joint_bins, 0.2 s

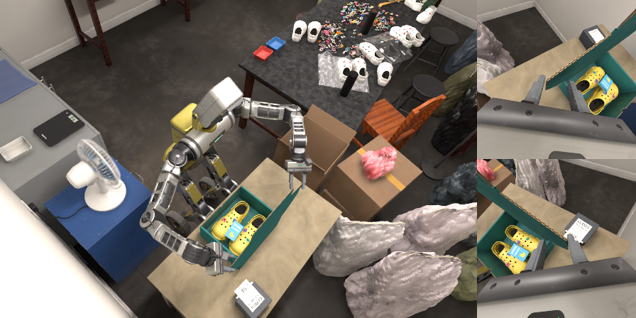R joints 77 68 -41 73 -79 88 -36, 525 -428 295, 52 46 -72, 66 -75 0, 41. L joints 93 32 -68 92 -96 71 13, 551 33 298, 46 -52 -72, -75 -66 0, 44. Torso joints 316. Base. Camera 673 -772 1576, -27 49 -83, 80 60 9

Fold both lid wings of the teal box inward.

120 132 127 140 127 116 136 70 125 123 123 128 119 124 138 74 128 128 128 128
